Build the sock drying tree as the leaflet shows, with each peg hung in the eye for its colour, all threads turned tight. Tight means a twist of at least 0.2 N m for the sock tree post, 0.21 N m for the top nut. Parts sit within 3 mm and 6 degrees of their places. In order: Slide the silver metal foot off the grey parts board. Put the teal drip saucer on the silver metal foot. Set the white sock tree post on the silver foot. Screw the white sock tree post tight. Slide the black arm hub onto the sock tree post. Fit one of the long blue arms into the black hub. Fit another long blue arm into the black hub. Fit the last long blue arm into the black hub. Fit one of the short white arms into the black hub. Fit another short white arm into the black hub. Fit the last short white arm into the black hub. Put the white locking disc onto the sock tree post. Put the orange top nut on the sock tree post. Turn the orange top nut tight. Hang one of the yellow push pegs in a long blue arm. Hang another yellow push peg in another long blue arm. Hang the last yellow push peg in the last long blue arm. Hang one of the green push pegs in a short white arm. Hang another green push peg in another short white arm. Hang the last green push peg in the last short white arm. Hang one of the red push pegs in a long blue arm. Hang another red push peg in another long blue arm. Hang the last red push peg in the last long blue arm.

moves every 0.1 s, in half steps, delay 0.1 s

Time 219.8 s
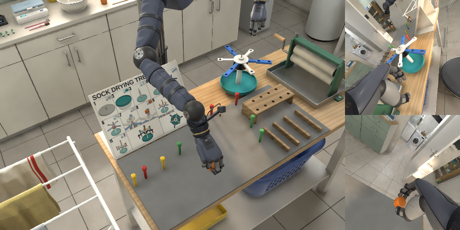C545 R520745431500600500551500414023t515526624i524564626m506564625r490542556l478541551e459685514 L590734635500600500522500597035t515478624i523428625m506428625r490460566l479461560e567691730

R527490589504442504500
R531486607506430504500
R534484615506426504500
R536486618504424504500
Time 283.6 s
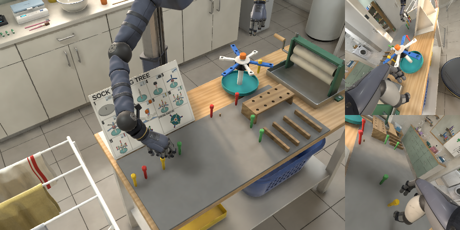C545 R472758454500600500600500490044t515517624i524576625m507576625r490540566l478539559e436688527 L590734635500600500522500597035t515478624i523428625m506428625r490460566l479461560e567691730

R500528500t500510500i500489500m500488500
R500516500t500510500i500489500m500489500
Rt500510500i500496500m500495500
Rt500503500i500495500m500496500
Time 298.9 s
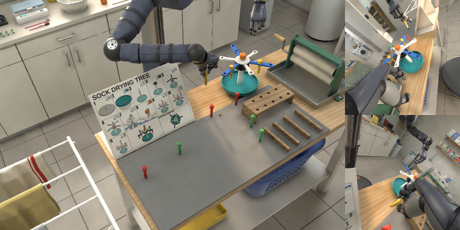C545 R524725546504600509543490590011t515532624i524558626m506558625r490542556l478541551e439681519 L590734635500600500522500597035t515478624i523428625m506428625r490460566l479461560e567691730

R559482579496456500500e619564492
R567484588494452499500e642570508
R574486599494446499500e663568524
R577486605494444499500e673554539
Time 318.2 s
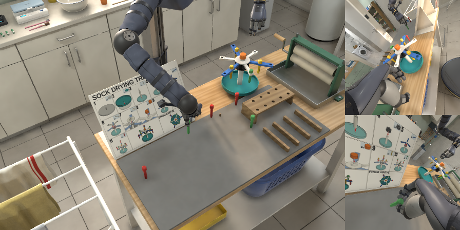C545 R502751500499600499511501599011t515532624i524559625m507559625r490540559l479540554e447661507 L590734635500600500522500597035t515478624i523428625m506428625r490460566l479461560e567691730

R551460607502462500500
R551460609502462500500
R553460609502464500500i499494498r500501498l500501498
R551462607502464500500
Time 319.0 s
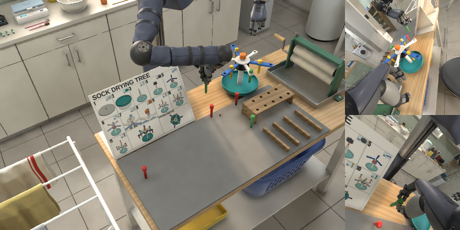C545 R525734546499600500456500590011t515532624i524559625m507559625r490542556l478542551e467681510 L590734635500600500522500597035t515478624i523428625m506428625r490460566l479461560e567691730

R553460609502464500500e612542526
R551460609502462500500e627508517
R551460607502462500500e637488518
R549462605502464500500e640476526
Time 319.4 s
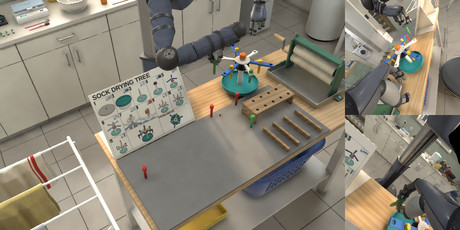C545 R536726569500600499432500574011t515532624i524559625m507559625r490543556l478542551e494685515 L590734635500600500522500597035t515478624i523428625m506428625r490460566l479461560e567691730

R546464598502466500500e633466536
R539470586500472500500e611476546
R525490556500482500500e567496540
R512510529502490500500e528508524
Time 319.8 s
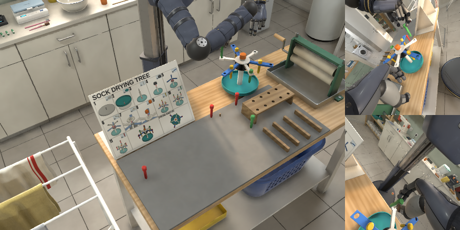C545 R546719589499600499417500556011t515532624i524559625m507559625r490543556l478542551e517680523 L591734635500600500522500597035t515478624i523428625m506428625r490460566l479461560e567691730

R501512508
hold
hold
hold
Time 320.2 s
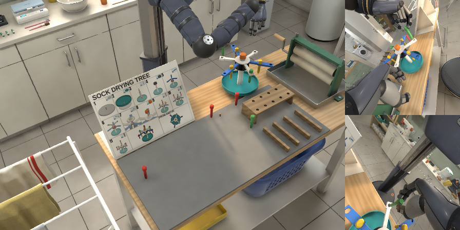C545 R546721591499600500416499554011t515532624i524559625m507559625r490543556l478542551e518681524 L590734635500600500522500597035t515478624i523428625m506428625r490460566l479461560e567691730

R500508502
R498516502502502500500
R496518500
R498514500
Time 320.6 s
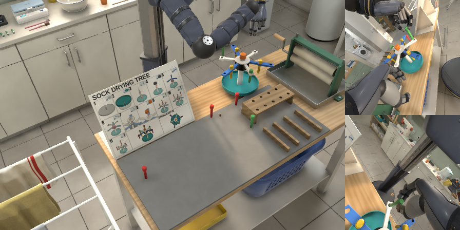C545 R546723591499600501416499555011t515532624i524559625m507559625r490543556l478542551e516682524 L590734635500600500522500597035t515478624i523428625m506428625r490460566l479461560e567691730

R498512500
R500510500
hold
hold
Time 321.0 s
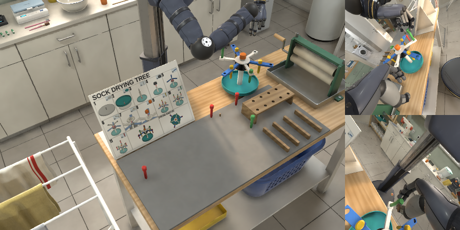C545 R546725591499600501416499555011t515532624i524559625m507559625r490543556l478542551e516683524 L590734635500600500522500597035t515478624i523428625m506428625r490460566l479461560e567691730

hold
R498520500500498500500
R496540500
R498552500
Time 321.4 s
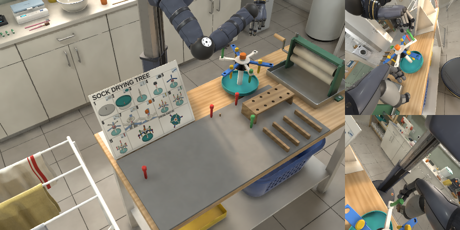C545 R546728591499600501416499554011t515532624i524559625m507559625r490543556l478542551e515685525 L590734635500600500522500597035t515478624i523428625m506428625r490460566l479461560e567691730

R500552500
R500542500
R498528500
R498514500
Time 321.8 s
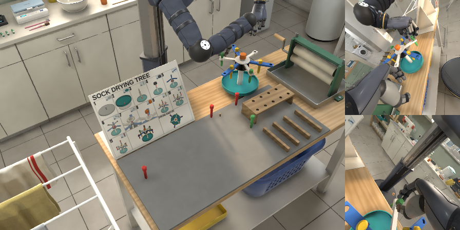C545 R546738591499600501416499554011t515532624i524559625m507559625r490543556l478542551e514688527 L590734635500600500522500597035t515478624i523428625m506428625r490460566l479461560e567691730

hold
hold
hold
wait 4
R500498500t501507498i498495498m500497499
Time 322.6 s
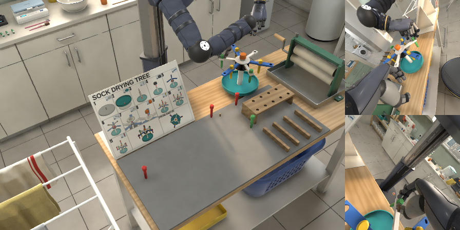C545 R545739591499600501416499554011t515532624i524559625m507559625r490543556l478542551e513688527 L590734635500600500522500597035t515478624i523428625m506428625r490460566l479461560e567691730

Rt500502500i499498500m500499500
R500498500t500499500i500501500m500501500
Rt500498500i501502500m500502500
Rt500497500i501504500m500504500
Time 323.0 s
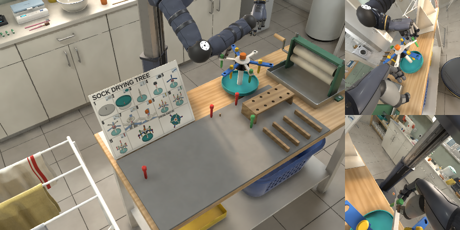C545 R545739591499600501416499554014t515530624i524560625m507560625r490543556l478542551e513688527 L590734635500600500522500597035t515478624i523428625m506428625r490460566l479461560e567691730

R500496500t500496500i500505500m500505500
R501476494500502500500t500489500i500513500m500513500r500500503l500498504
R503458484500506500500t500485500i499517500m500517500r500499504l500499503
R512462457498516498500r500498507l501498506
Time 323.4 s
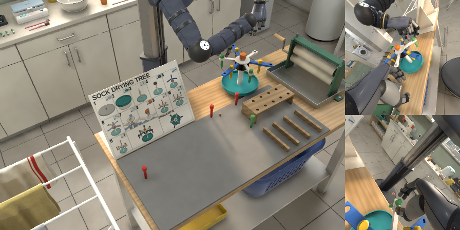C545 R546734590499600501417499556037t515521624i524572625m507572625r490542558l478540554e513686525 L590734635500600500522500597035t515478624i523428625m506428625r490460566l479461560e567691730

R520478427498524496500i499508500r500499504l501500503
R528490402496532496500r500501504l500500503
R534496388494536496500i500501500r500500502l500500502
R536502385494536496500r500500502
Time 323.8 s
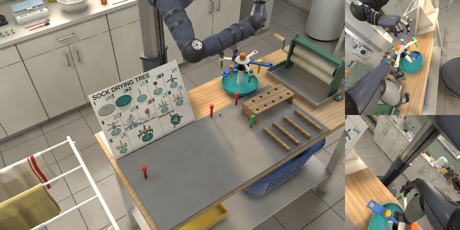C545 R552731570502600498431503573051t515514624i523580625m507580625r490542564l478540558e504680516 L590734635500600500522500597035t515478624i523428625m506428625r490460566l479461560e567691730

R536508387494534496500
R536518389494532496500r500500501l501500501e474476478
R535526391492530495500r500499501
R533536392492526495500
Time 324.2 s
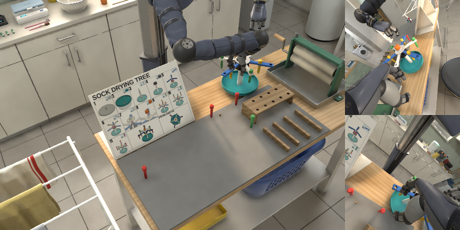C545 R559735546504600493451508587051t515513624i524580625m507580625r490541565l479539559e498676511 L590734635500600500522500597035t515478624i523428625m506428625r490460566l479461560e567691730

R533544394492524495500r500499501
R533552396492522497500
R533556400492518497500
R532556404492516497500
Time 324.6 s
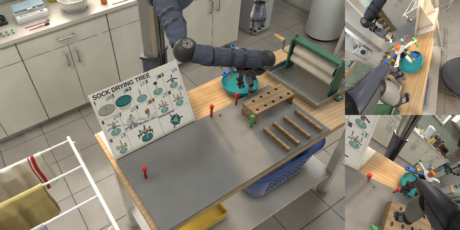C545 R566745523504599488466513593051t515513624i524580625m507580625r490540566l479540559e501677513 L590734635500600500522500597035t515478624i523428625m506428625r490460566l479461560e567691730

R532554412492516497500
R524546434494512497500
R513538461496508498500 L500500500
R508522483
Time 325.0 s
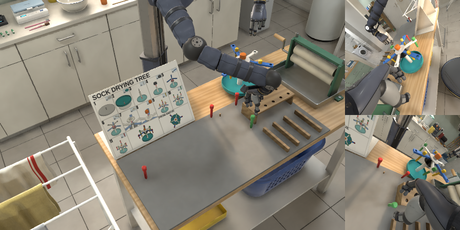C545 R571755508504599484475516596051t515513624i524580625m507580625r490540566l479540559e510678518 L590734635500600500522500597035t515478624i523428625m506428625r490460566l479461560e567691730

hold
hold
hold
R500516502t500504500i500496500m499496500
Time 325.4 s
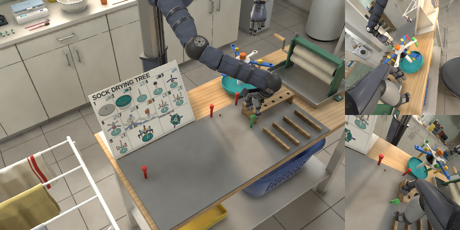C545 R571756507504599484476517596051t515513624i524580625m507580625r490540566l479540559e511679518 L590734635500600500522500597035t515478624i523428625m506428625r490460566l479461560e567691730

R502530502498498500500t500512500i500488500m499488500
R502532504t500512500i500488500m500488500
R500526502t500511500i500488500m500488500
R498516502t500510500i500488500m500488500
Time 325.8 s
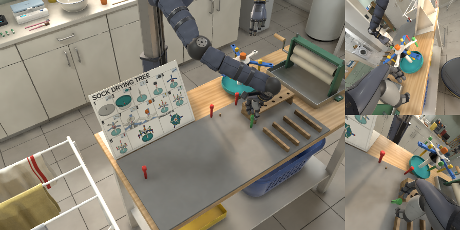C545 R571762508504598483475518595027t515525624i524568625m506567625r490540566l479540559e513681521 L590734635500600500522500597035t515478624i523428625m506428625r490460566l479461560e567691730

Rt500509500i500495500m500495500
Rt500506500i500494500m500495500
Rt500501500m500497500
R500496498t500501499i499496499m500496499
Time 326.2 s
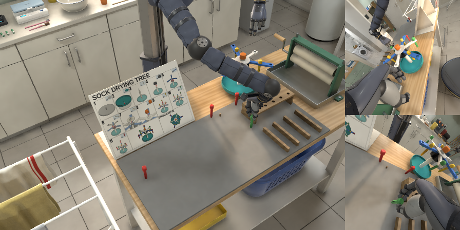C545 R571763508505598483475518595014t515531625i524560626m506560626r490540566l479540559e513681521 L590734635500600500522500597035t515478624i523428625m506428625r490460566l479461560e567691730

R502470498t501507497i499496498m500495497r500501498l500500498
R504440500502502500500t501512496i499495498m500495497r500500497
R503412508t501511497m500496498l501500497e469464461
R502394520m500495498r500500497
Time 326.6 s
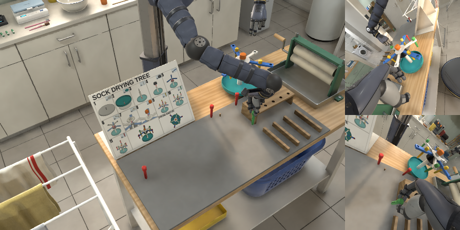C545 R572752508504599483476517595012t515532624i524559625m506559625r490540563l479540557e509677516 L590734635500600500522500597035t515478624i523428625m506428625r490460566l479461560e567691730

R505390539500502500500r500500497l501501498
R511398557l500500498
R514414575500504502500r500500497l500500498
R516426590502506502500
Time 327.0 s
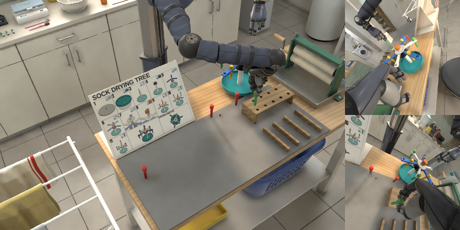C545 R574730520504598482477518596012t515532624i524559625m507559625r490540560l479540555e504671511 L590734635500600500522500597035t515478624i523428625m506428625r490460566l479461560e567691730

R518440600r500501497l500501498
R519450606502504500500e521494508
R519460610500506500500e529496513
R520468612500506500500r500501498l500501498e536502519
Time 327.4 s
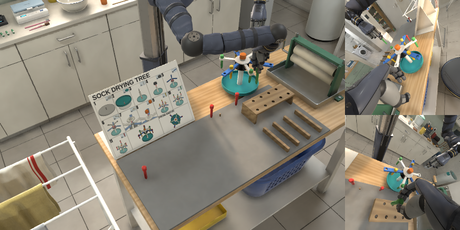C545 R578719542503598483481518597012t515532624i524559625m507559625r490541558l479541553e509670512 L590734635500600500522500597035t515478624i523428625m506428625r490460566l479461560e567691730

R520478614502504500500e542508526
R520484616502504500500
R520492616500504500500r499502499
R520500616500504500500
